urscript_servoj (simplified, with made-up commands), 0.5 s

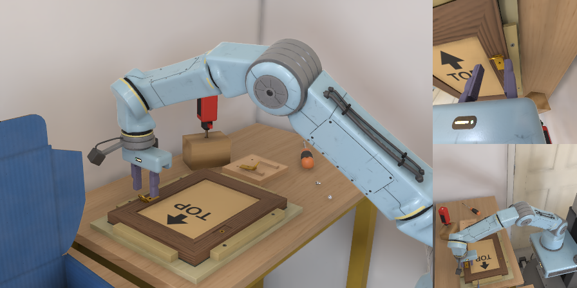R joints -25 45 -22 70 -7 81 70, 661 149 54, 0 0 -100, 100 1 0, 38. Torso joints 420. Camera -101 826 543, 59 -72 -37, -77 -64 2
servoj([-0.4436, 0.7803, -0.3821, 1.2186, -0.1198, 1.4129, 1.2189])
rq_move(120)
set_torso([0.420])

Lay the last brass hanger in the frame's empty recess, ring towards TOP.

servoj([-0.2704, 0.6406, -0.3009, 1.4051, -0.1799, 1.3240, 0.7763])
rq_move(119)
